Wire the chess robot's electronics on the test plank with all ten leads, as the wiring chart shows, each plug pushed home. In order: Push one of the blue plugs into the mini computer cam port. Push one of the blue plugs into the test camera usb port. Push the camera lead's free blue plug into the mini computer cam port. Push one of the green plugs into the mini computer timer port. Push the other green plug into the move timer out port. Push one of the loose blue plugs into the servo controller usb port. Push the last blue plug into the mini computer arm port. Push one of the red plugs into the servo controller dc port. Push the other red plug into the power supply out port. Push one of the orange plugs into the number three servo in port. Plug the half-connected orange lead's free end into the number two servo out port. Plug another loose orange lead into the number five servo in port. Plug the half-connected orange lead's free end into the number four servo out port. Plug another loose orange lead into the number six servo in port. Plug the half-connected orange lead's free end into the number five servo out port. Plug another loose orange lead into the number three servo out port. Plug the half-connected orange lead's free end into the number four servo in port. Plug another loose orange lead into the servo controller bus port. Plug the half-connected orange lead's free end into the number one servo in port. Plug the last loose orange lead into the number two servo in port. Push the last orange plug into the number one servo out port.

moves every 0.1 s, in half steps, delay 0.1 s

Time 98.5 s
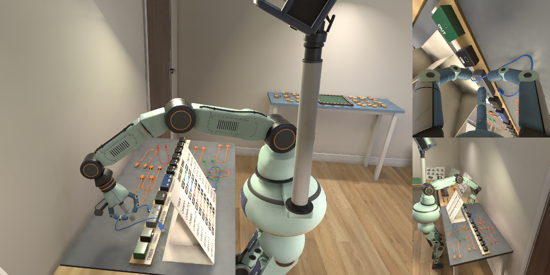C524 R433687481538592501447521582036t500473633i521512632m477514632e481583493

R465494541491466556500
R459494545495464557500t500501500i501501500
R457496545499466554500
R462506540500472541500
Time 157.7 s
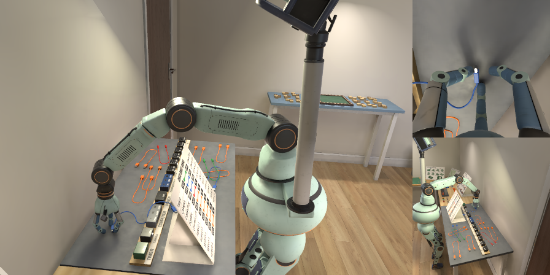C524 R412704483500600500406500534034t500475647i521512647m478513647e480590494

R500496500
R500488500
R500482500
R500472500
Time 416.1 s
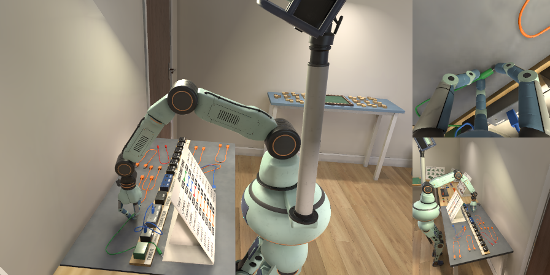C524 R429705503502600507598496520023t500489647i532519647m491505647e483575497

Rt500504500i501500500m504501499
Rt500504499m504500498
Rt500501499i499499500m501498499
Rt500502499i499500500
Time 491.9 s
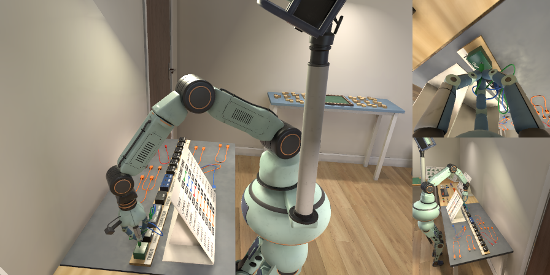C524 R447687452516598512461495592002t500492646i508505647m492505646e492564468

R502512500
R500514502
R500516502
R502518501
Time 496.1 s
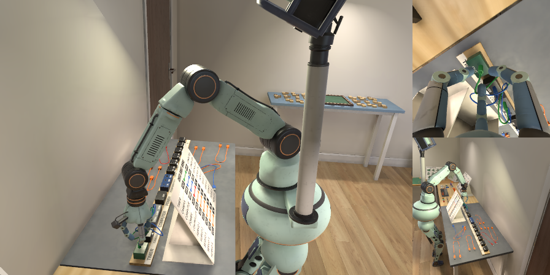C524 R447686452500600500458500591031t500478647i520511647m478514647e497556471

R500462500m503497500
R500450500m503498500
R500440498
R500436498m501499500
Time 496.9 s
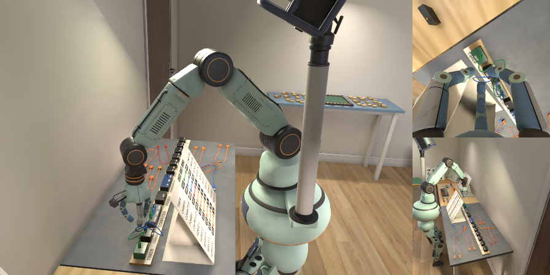C524 R447667452500600500458500591027t500478646i519511647m481511647e505545474

hold
R500472500t500497500i502501500m498501500
R498446500
R500458500t500498500
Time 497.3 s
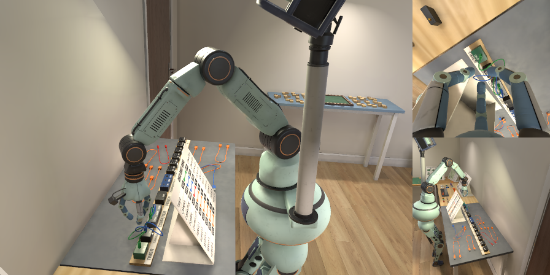C524 R447661452500600500458500591030t500476646i520511647m480511647e508542475

R500486500
hold
hold
hold
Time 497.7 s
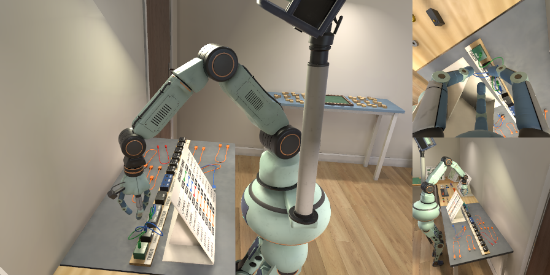C524 R447660452500600500458500591032t500476646i520512647m479512647e508541475

B499502500
B498503500
B499503500
hold
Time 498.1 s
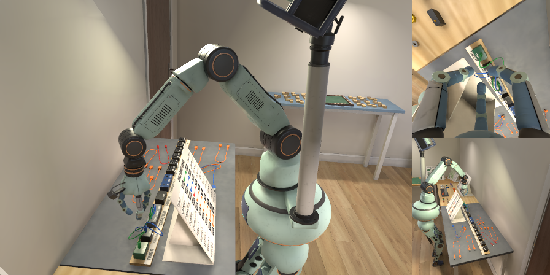C524 R447660451500600500458500591032t500476646i520512647m479512647e509541474

hold
hold
hold
hold
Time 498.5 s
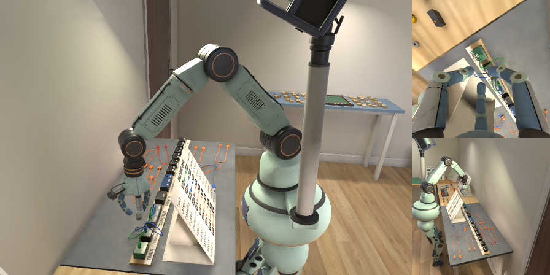C524 R447660451500600500458500591032t500476646i520512647m479512647e509541474

hold
hold
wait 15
R500472500
R500442500
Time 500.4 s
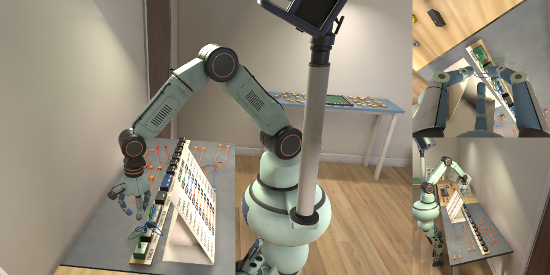C524 R447658451500600500458500591032t500476646i520512647m479512647e510540475

R500418500
R500408500
R498402499
R498404499
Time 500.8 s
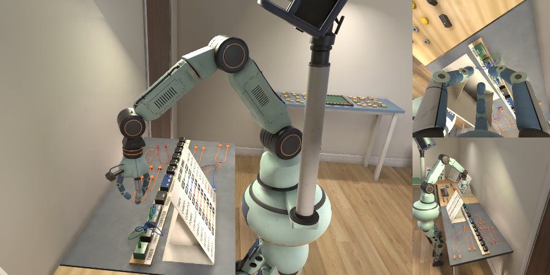C524 R447638451499600500458500591032t500476646i520512647m479512647e518533478

R498422500
R500442500
R500468500
hold
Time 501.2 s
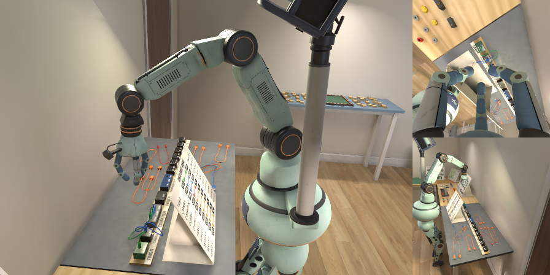C524 R447625451500600500458500591032t500476646i520512647m479512647e522530479

hold
R498500500
B499500500
R500500500 B490500500
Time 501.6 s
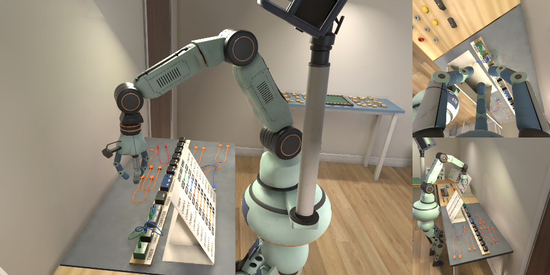C524 R447625451500600500458500591032t500476646i520512647m479512647e522530479

B475501500
B462502500
B456503499
B461502499
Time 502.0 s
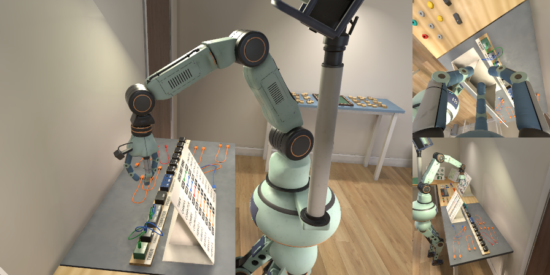C524 R461625449500600500458500591032t500476646i520512647m479512647e536530477

B476501500
hold
hold
hold
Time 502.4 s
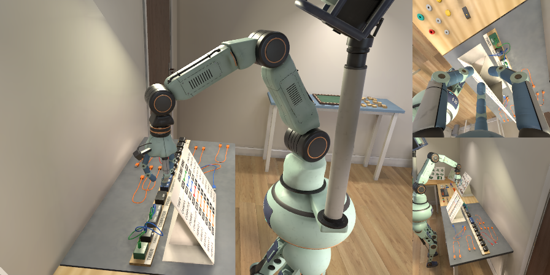C524 R467625448500600500458500591032t500476646i520512647m479512647e543530476

hold
hold
hold
hold
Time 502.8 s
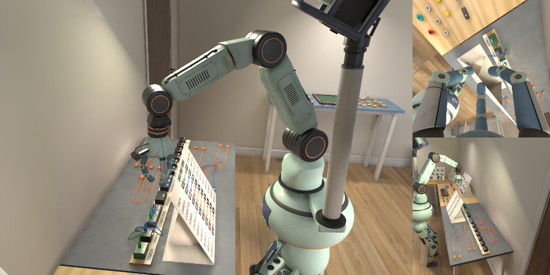C524 R467625448500600500458500591032t500476646i520512647m479512647e542530476

R511502530500494500500
R529500561500488500500
R543498587498482500500
R548502598498476500500
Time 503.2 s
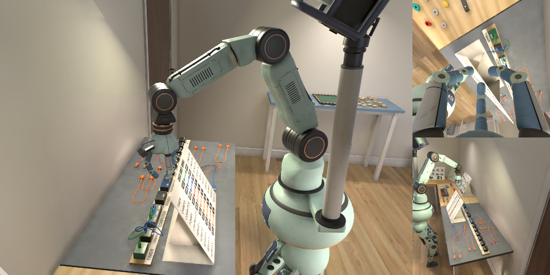C524 R472625460499600499450500587032t500476646i520512647m479512647e548526482

R548510602500470500500
R548520602500468498500
R548532600500464498500
R547540596500462500500
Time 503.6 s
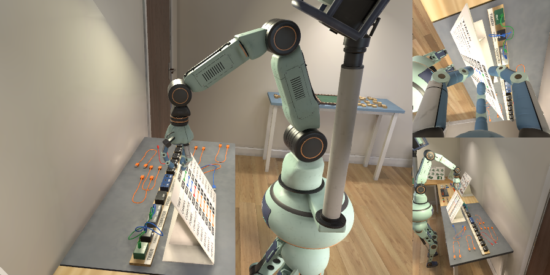C524 R483629482500600498431501572032t500476646i520512647m479512647e556522489

R546548590500460500500
R546556590500458500500
R543556588500458500500
R543556588500456500500
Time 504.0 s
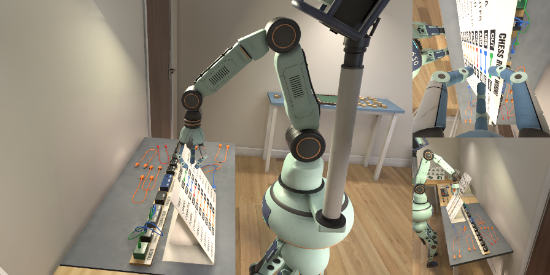C524 R492641501500600497412501548032t500476646i520512647m479512647e557522495

R543558588500454500500
R543558588500456502500
R543558588500456502500
R541558587500456502500
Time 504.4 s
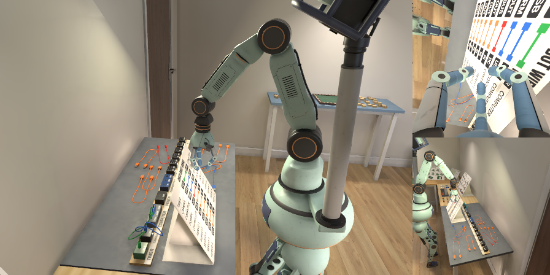C524 R502653521499600496401500516032t500476646i520512647m479512647e553524502

R540564585500456502500
R540568583500458502500
R540572581500462500500
R539574579500462500500
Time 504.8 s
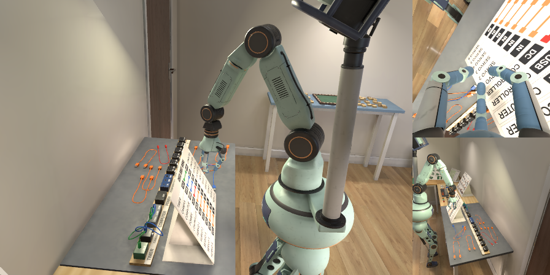C524 R511668539500600494401499485032t500476646i520512647m479512647e546531516

R536576576500464502500
R534580574502468501500
R533582572502472501500
R532584566500476502500
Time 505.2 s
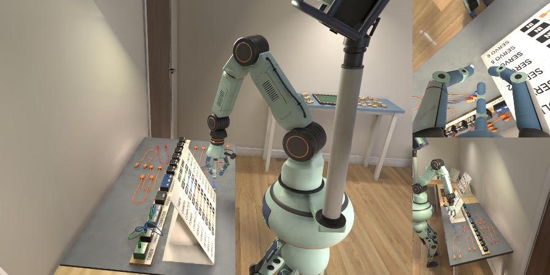C524 R519685555500600494408498462032t500476646i520512647m479512647e540543533

R520576541500486502500
R508562517502494500500
R501536504
hold
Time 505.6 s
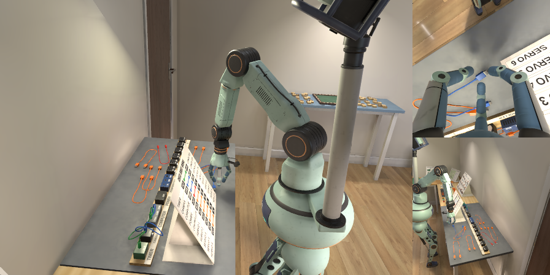C524 R522698561500600494411498455032t500476646i520512647m479512647e536553542

hold
R500500500
Rt500502501i502501500m502499501
hold
Rt500502501
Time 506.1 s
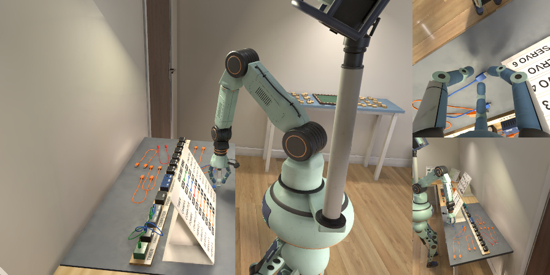C524 R521698561500600495410498455031t500477647i521512647m480511647e536553542

Rt500503500i502501499m502499500
Rt500504500m503498500
Rt500504500i502501500
Rt500504499i503502500m503498499
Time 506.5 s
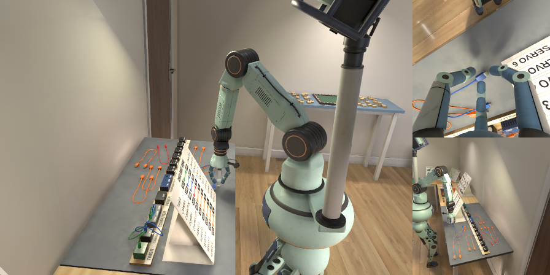C524 R521698561500600495410498456027t500481647i523513646m483510648e536553542

Rt500504499i503502500m504498499
Ri503502500
Ri503502501
Ri504502501
hold
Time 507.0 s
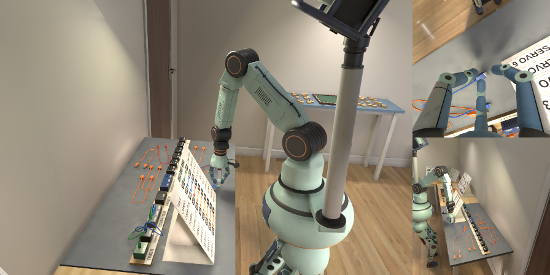C524 R521698561500600495410498456025t500485646i527516647m487508647e536553542

Ri503502500
R497502503500496500500
R482510521502486500500
R470516538502478501500
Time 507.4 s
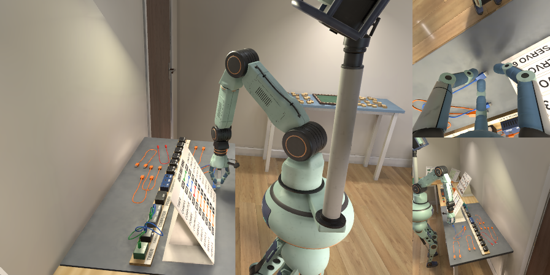C524 R521698562500600495412498453028t500485646i530518647m487508647e535554543

R475522533502484501500
R488522517
R495520505500498500500
R499516502
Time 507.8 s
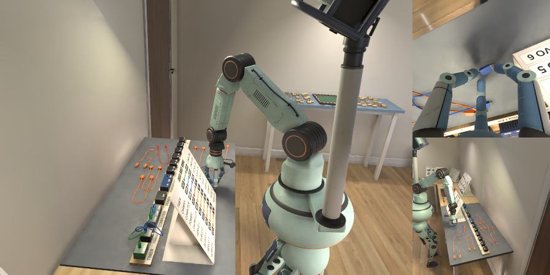C524 R516703567500600496416498445028t500485646i531518647m487508647e533559546

R500512500
R500506500
R500504500
R500502500
